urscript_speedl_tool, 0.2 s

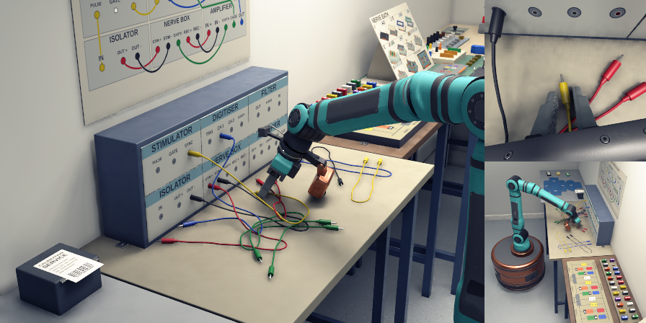R 46 744 1611, -49 87 12, 24 0 97, 22. Camera 760, -1 38 93, 100 2 0

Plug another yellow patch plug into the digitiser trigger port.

speedl(in_tool([0.000, 0.000, 0.000, 0.00, 0.00, 0.00]), a=5)
rq_move(254)
